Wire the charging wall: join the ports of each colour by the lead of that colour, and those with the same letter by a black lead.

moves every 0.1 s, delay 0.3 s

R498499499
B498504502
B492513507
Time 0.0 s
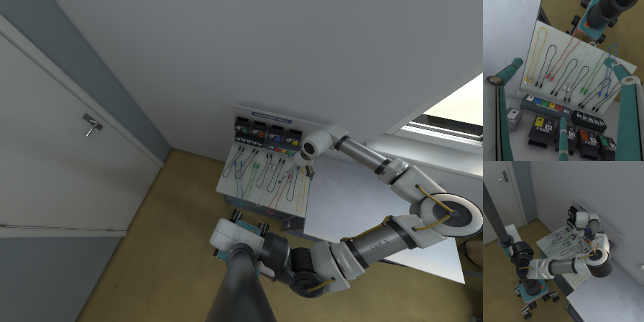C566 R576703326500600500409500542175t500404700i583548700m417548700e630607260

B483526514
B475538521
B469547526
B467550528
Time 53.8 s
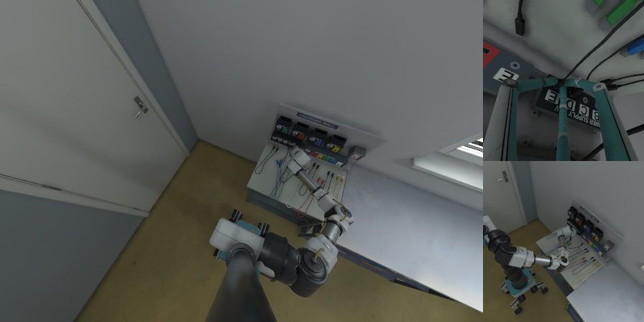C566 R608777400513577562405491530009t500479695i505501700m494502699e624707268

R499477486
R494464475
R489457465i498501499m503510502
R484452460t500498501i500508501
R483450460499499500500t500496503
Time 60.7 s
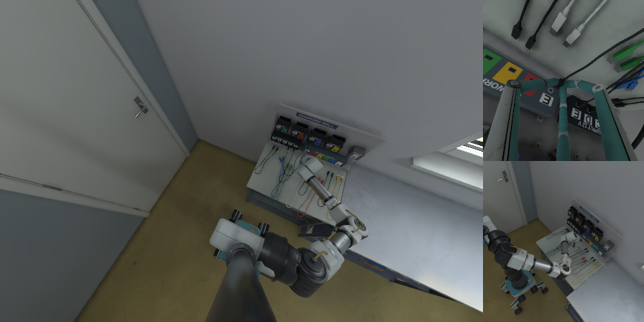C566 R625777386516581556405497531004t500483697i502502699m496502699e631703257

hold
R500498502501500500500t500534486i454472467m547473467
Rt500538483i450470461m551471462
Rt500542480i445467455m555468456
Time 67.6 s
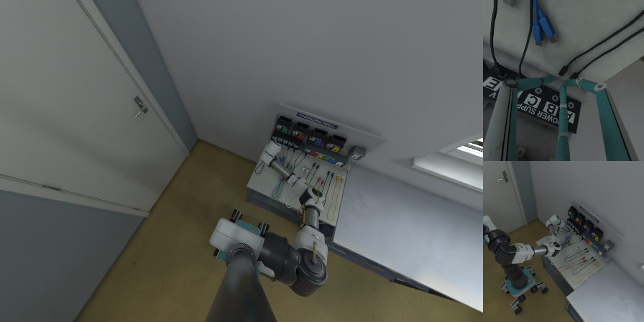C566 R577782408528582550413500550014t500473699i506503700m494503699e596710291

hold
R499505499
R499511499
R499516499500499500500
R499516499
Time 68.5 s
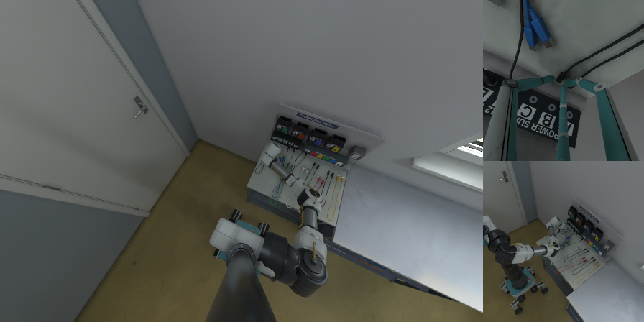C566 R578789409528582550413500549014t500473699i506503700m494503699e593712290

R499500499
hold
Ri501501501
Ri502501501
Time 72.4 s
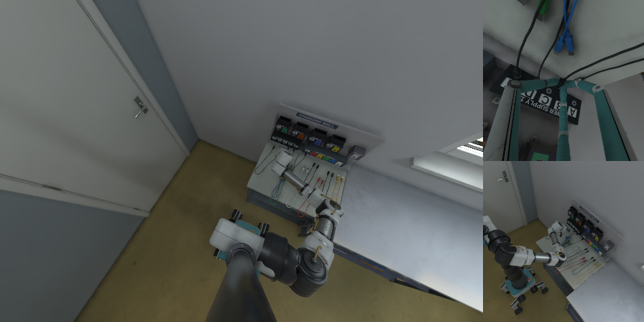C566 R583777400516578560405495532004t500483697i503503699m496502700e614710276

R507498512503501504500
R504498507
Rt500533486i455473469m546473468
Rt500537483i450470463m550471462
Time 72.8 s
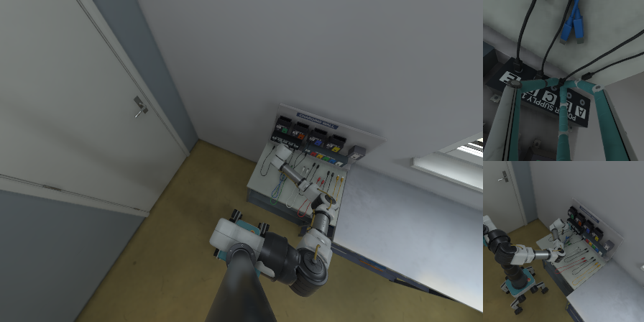C566 R587777408519579559407496536004t500483697i503503699m496502700e609708283

Rt500541480i446468457m554468456
Rt500543479i444467454m556467454
R501498502
R502497502
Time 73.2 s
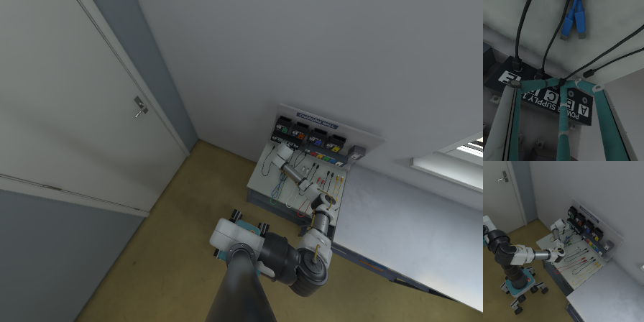C566 R587777409518578560407493537003t500484697i503503699m497503700e610708283

R503495502i445466454m556466453
R502494503500500500500
R500496504
R499500504
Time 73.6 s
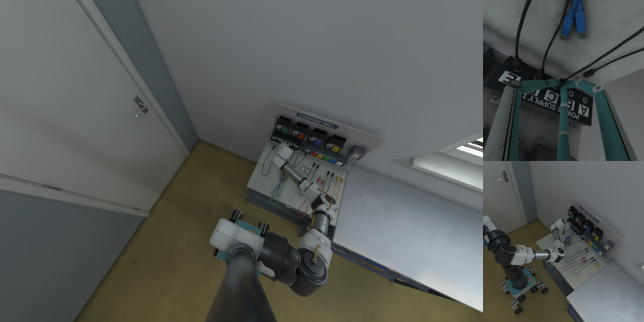C566 R587777409518578560407493537003t500485696i502504699m497503700e610708283

R499503504
R501504503e500499501
R504504502t500541480
R506502500
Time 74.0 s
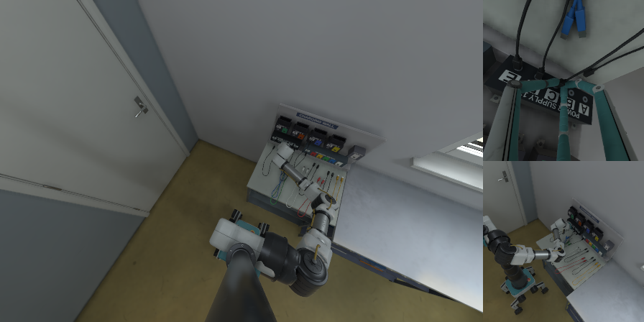C566 R587776410517579559407493537003t500485696i502504699m496503700e609708283

R507500500
R507496500
R507494500
R505492501t500541480
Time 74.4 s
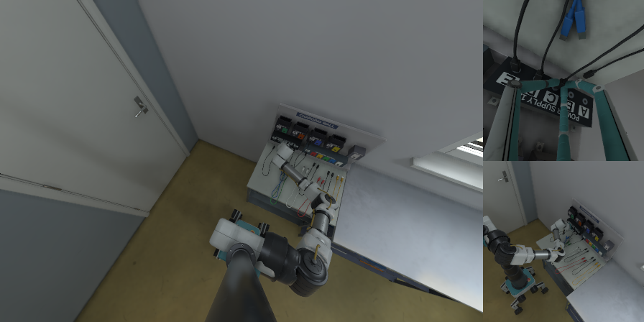C566 R588778410517578560407493537003t500485696i503504699m497504700e610708283

R501493502m555465454
R498495503
R498499502
R498501502
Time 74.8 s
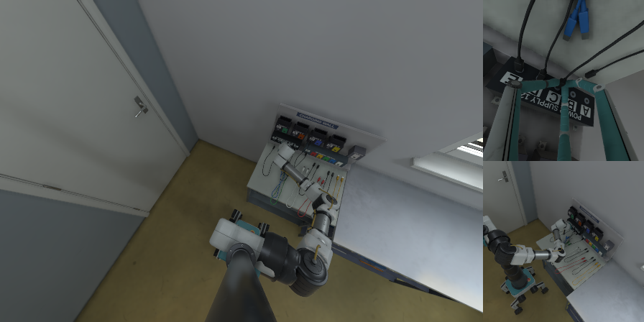C566 R589776409517578560407493536004t500486696i505504700m499505699e611707282

hold
hold
hold
R499499503
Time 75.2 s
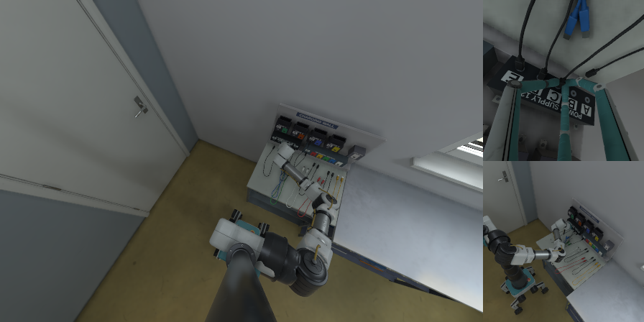C566 R588776410517579559407493537004t500485696i506503700m501504699e610707283

R499498505
R500497507
R501497509
R501497509
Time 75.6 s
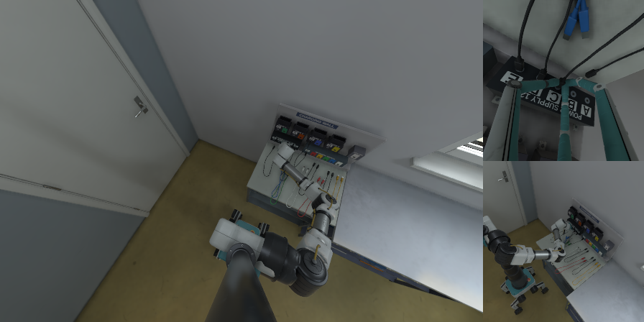C566 R588777410518579559407493537004t500485696i506503700m501504699e610707283

Rm551466455
hold
Rt500540481i434470451m543466459
Ri433471451
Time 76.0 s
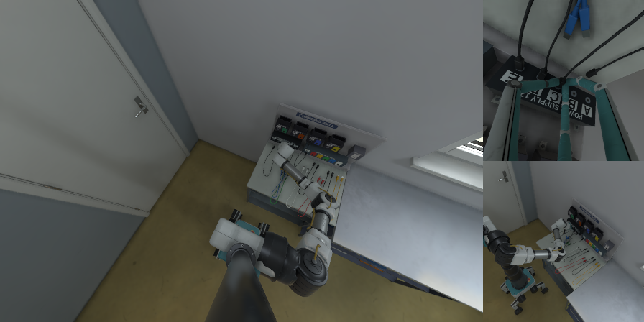C565 R589776411518579559407493537006t500485696i508502700m503504698e609707285

Ri432472451
hold
R496499507
R495499509
R496499511i431473451
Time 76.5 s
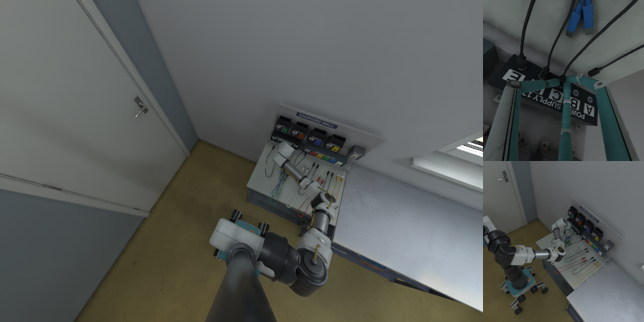C565 R589776412518579559408493538012t500486695i513500701m510504696e608707285

R496499513i433470452m542467460
R497499513
R496499510
R494501504
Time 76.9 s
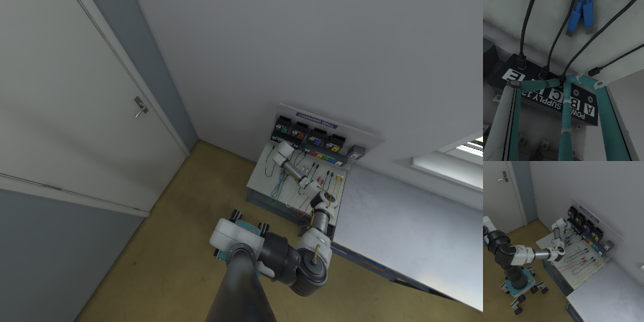C565 R589776413519579559408494538015t500486695i515498701m512503695e607706287

R492502499
R491503497
R491504496
hold
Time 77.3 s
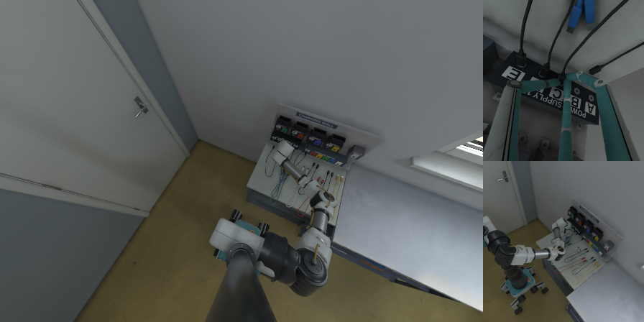C565 R589775414519579559408494538018t500486695i518496701m515501694e607706287

R490503498500498501500
hold
hold
hold
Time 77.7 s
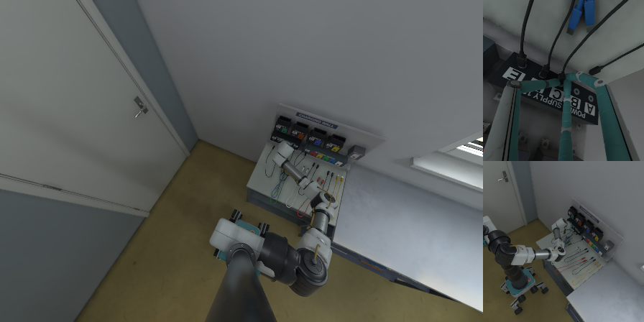C566 R589775412519578560408494538018t500486695i517496701m514501695e608707285

Rt500518492i459496473m518480480
Rt500505501i478504493m499490503
R500499498t500505501
Rt500506498i476502488m502487496
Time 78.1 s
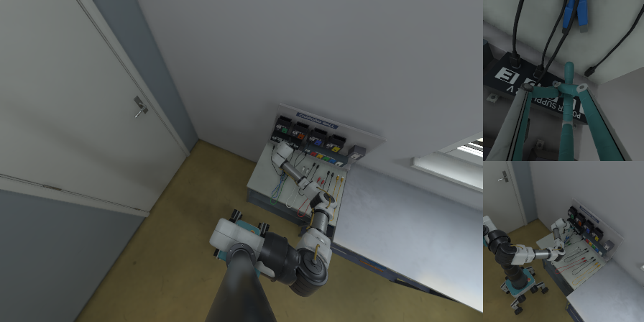C566 R587776411518578560407493537059t500520680i475469675m545485669e608707284

Rt500508496i474501483m504486491
Rt500508496i478499484m502491492
Rt500501500i485503490m495494499
Rt500478511i511517508m469509516
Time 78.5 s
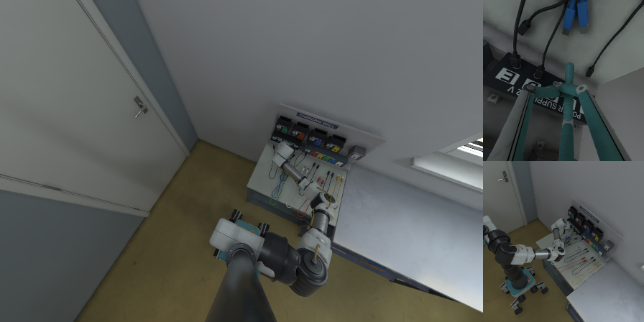C566 R587776411517578560407493536058t500522682i476471680m545486674e609707284

Rt500456516i541535518m440524525
Rt500450516i547538519m438531523
Rt500462510i535533511m453522513
Rt500483503i514520503m477507503
Rm486502501
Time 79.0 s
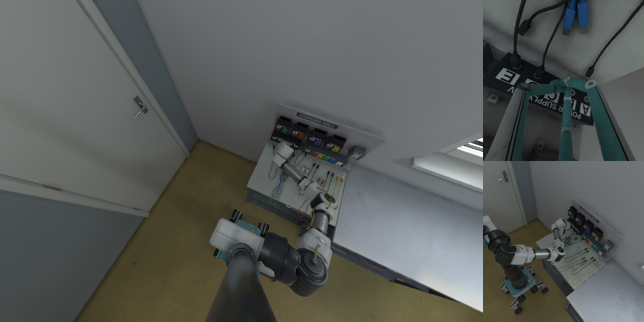C566 R587777411517578560407493536013t500485697i513496696m495509696e609707284

Rm485501502
Rm483501503
Rm482501503
Rm480501503
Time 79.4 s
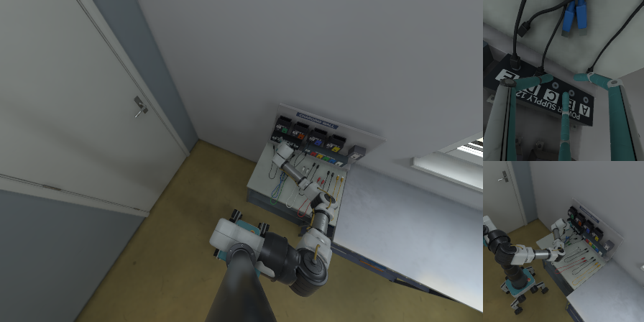C566 R587777411517578560407493536044t500468700i527515699m483515697e609707284

Rm479502503
Rm477502503
Rm476503503
Rm475503503
Rm473503504
Rm472503504
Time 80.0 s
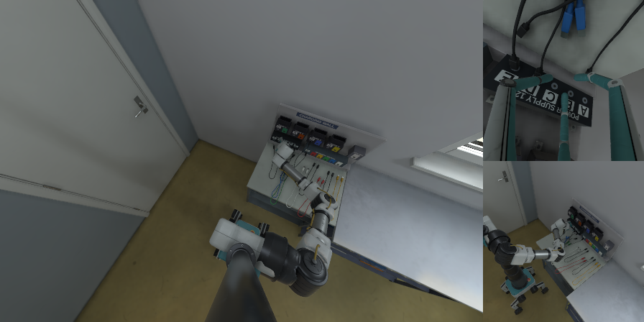C566 R587777410517578560407493536046t500468700i527515699m480514698e609708284

Rm471504504
Rm471504503
Rm470504503
Rm469505503
Rm468505503
Rm467506503
Rm466506503
Rm465506502
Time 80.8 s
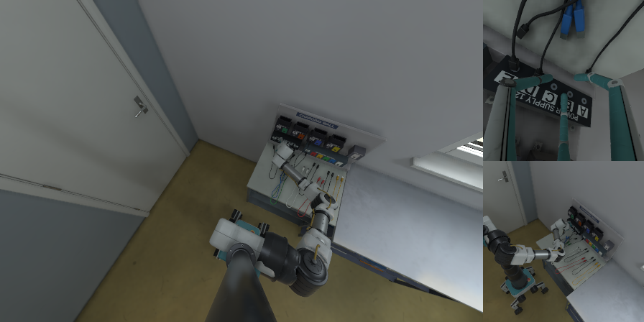C566 R587777410517578560407493536047t500468700i527515699m478514699e609708284

Rm464506502
Rm463507502
Rm463507502
Rm462507502
Rm462508502
Rm461508502
Rm460508502
Rt500505499i486492500m499500500
Rt500505499i485492501m513492500
Rt500504500i485491500m511492502
Ri489494500m507493503
Rm504496501
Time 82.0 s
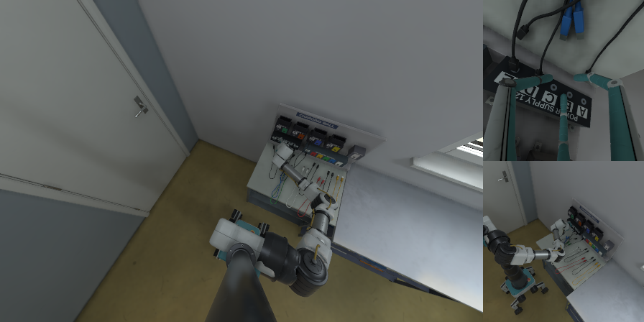C566 R587777410517578560407493536044t500470699i524514700m477515699e609708284

Rm505496500
Rm505497500
hold
hold
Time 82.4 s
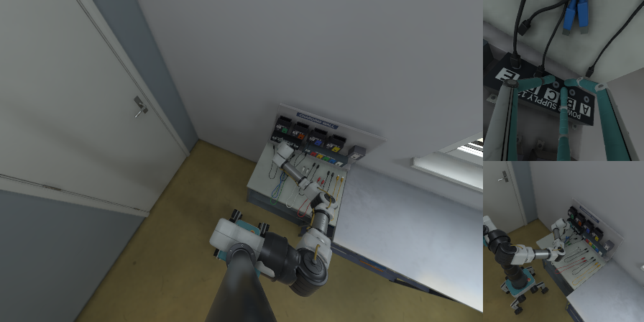C566 R587777411517578560407493536017t500474699i506504700m491506701e609707284

hold
R496488492498501500500t500503500i501501499m499500498
R493480483496501501500t500505500
R488478467492502502500t500505500
R485486453489503503500t500505500
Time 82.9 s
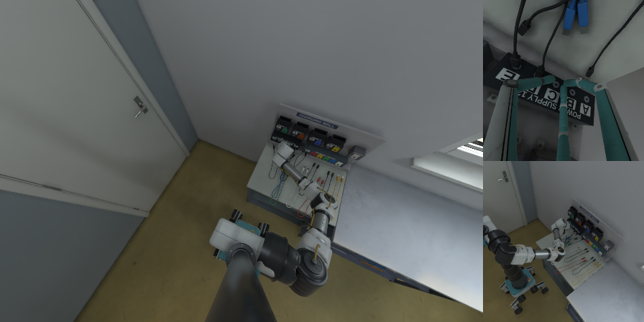C566 R587776411517578560407493536014t500474699i506503700m494504701e609707284

R481495444486504504500t500505500
R480502440485505505500t500505500
R479505439485505505500t500505500e511502487
R480506439485505504500t500505500
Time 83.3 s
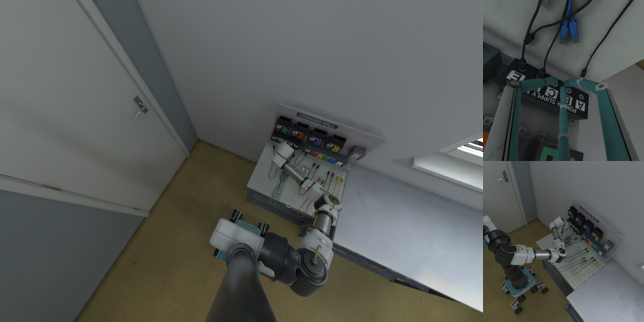C566 R584771399517584552408494540010t500481699i507504699m493504699e614706280

R481506440485504504500t500505500
R481508441485504504500t500505500
R483513447485504504500t500504498i495497498m505497498
R487519457487504504500t500511495i484491493m515491493
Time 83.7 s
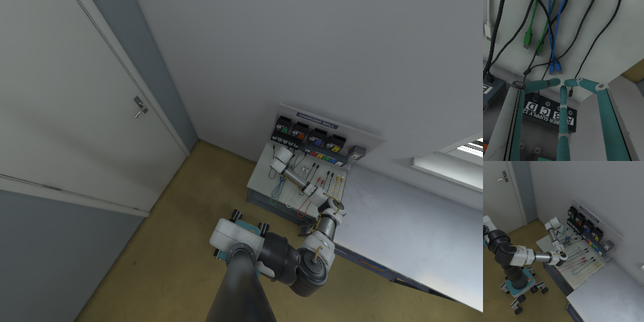C566 R577773380515591538411495545006t500487699i507504699m493504699e617707276

R494523476t500500501i501500501m499501501
R499524493495501501500
R501516502m498502501
Ri501501500
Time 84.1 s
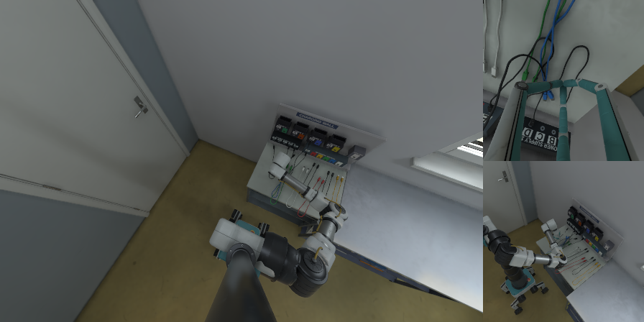C566 R572778361511597522413499549000t500493698i505502698m495502698e618709272

hold
hold
R499499499
hold
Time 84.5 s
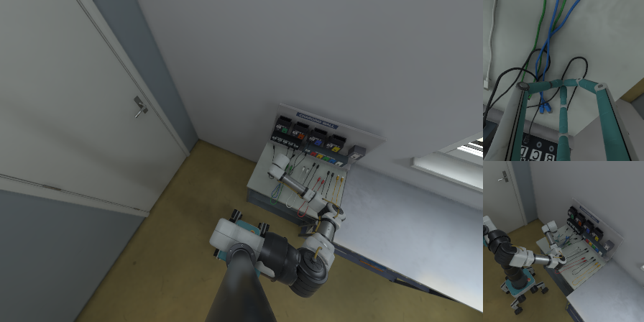C566 R572784359510598518414500550003t500492700i507504699m493504699e617711271

R499502498499498501500
R499506496495495503500
R499510494492492504500
R499513494490491505500
R498514495492492504500
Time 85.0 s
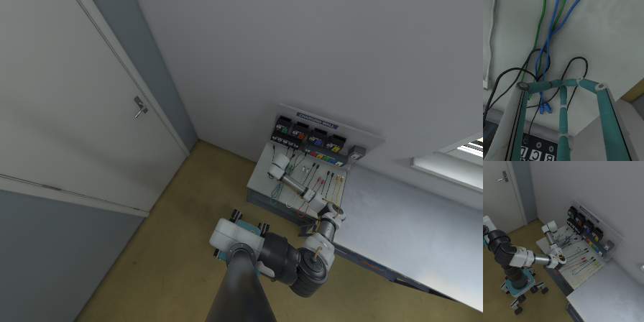C566 R572785359510598517413500549003t500492700i507504699m493504699e617711271

R499513497495495503500
R499510498
hold
hold
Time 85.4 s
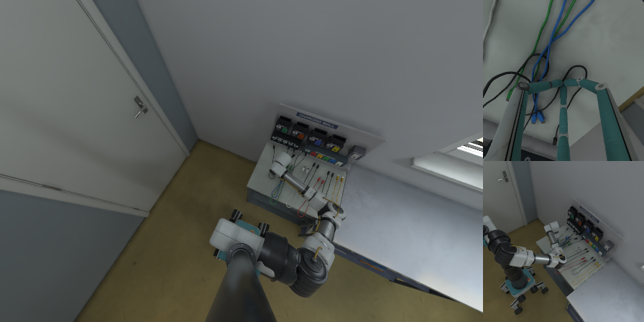C566 R571790356503600507409500541003t500492700i507504699m493504699e616711273

hold
R491502491500506499500
R483502483500512499500i500500501
R474502475500517500500
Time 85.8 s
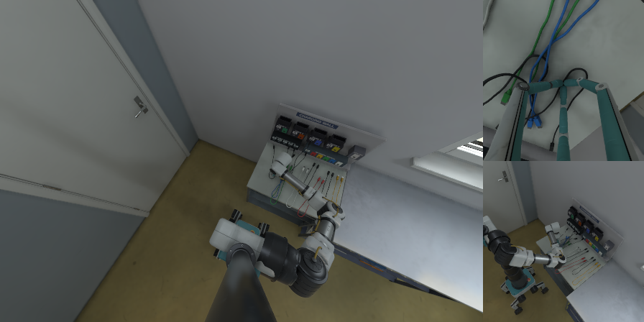C566 R571791356502600507408499539003t500492699i507504699m493504699e616711273

R470502472499518500500e494514490
R468502471499516500500t500499500i502501501e493514491
R467502471499511500500i503501501e492513492
R465502472e491513493
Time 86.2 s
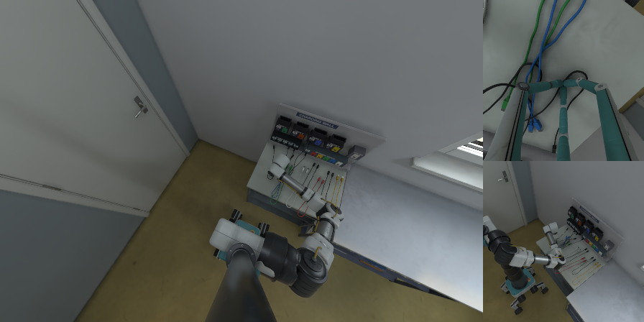C566 R566791351504600507414500551002t500492699i505503699m493504699e615714271

R464502473500500500500
R463502475500496500500t500499501i504502502
R463502475500494500500
R466502478499494500500i505502502
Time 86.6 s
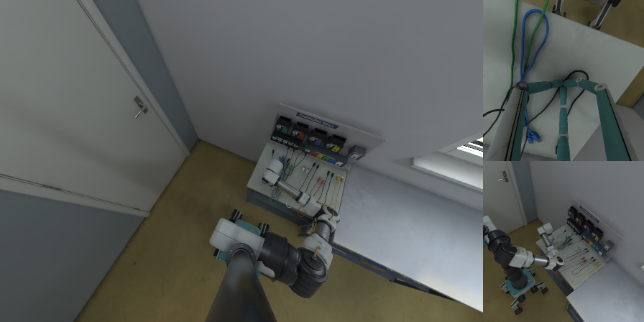C566 R556791342504600506421500561002t500492699i505503699m493504699e612719269

R472502481499496500500
R481502487499497500500
Ri505502502
hold
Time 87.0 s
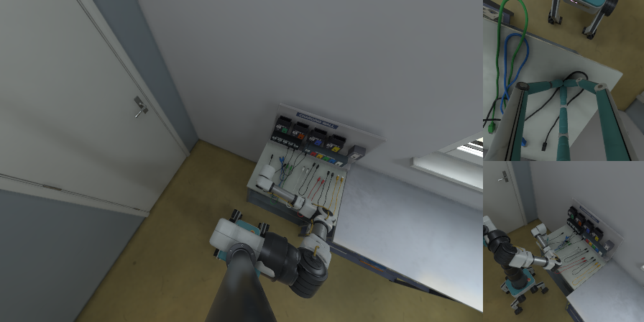C566 R546791336504600506418500557002t500492700i506504699m493504699e609721269

Ri506502502
hold
hold
hold
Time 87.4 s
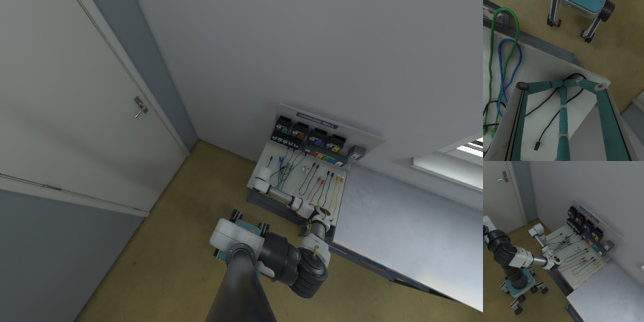C566 R542791333504600506416500555003t500491700i506504699m493504699e607722269

R487503500
R476503501i506502502
R464503503
R461503504t500501500i505504502
R463503503
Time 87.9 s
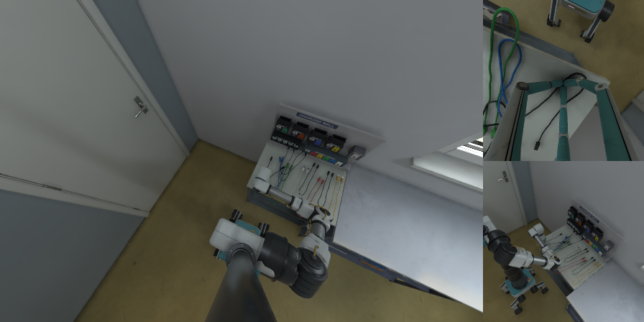C566 R540791333504600506416500555004t500491700i507503699m493504699e605723271

R469503502t500502500
R479503501i505504502
Ri505504502
hold
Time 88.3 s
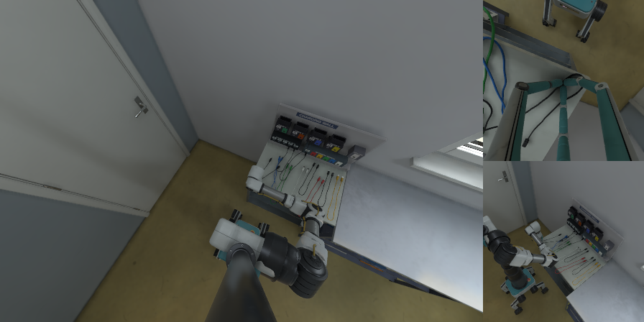C566 R529791335504600506416501555004t500491700i507503699m493504699e596725276

Rt500502499i504504502
hold
Ri504505502
Rt500502500
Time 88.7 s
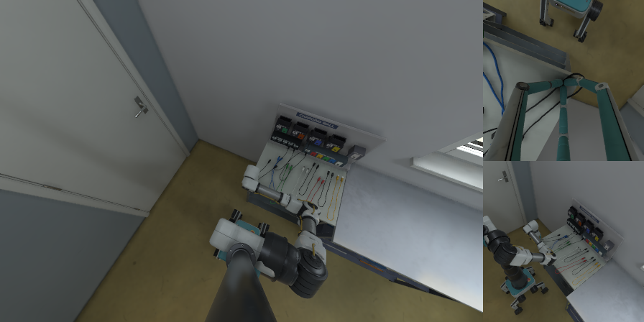C566 R525791336504600506416501555004t500491700i508503699m493504699e594725277

hold
R498501499
R498491499i504505503
R498478498501501500500
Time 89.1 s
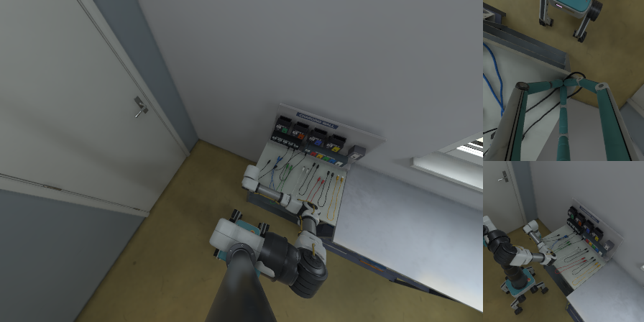C566 R525791335504600506416500555003t500492699i507504699m493504699e594725277

R498462496503503498500i503502501e505491508
R500452495504506496500t500499500i497497498e511478518
R513459506506508494500i496496498e519465526
R529474521508511492500e523464522
R542489533509512491500t500499500e521473513
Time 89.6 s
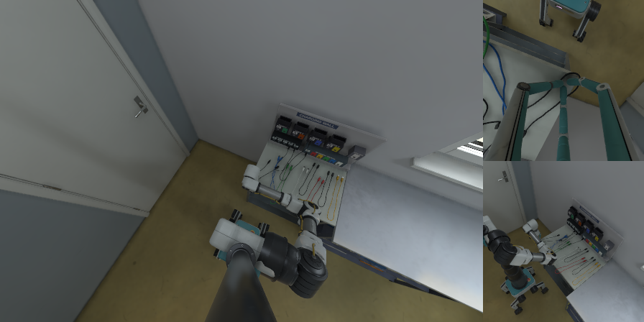C566 R525785335504600507417500556006t500493699i511509702m493504699e595724277

R547494538509513490500e515482506
R548495540510513490500
R547496540510513490500
R548497540510512490500
